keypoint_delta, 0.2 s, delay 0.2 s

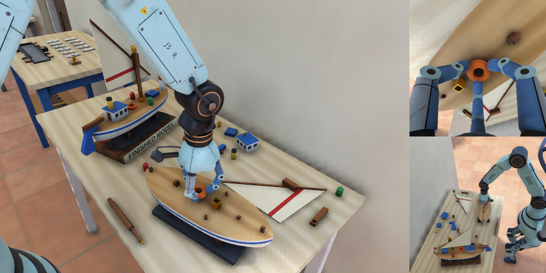R -20 491 489, -3 100 1, 35 0 94, 33, tips 0 -23 146, 22 13 146, -22 13 146. Base. Camera 614, -1 57 82, 100 1 0

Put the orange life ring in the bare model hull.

R500513500505499514495499487t500512495i484491493m516491493 B500500500
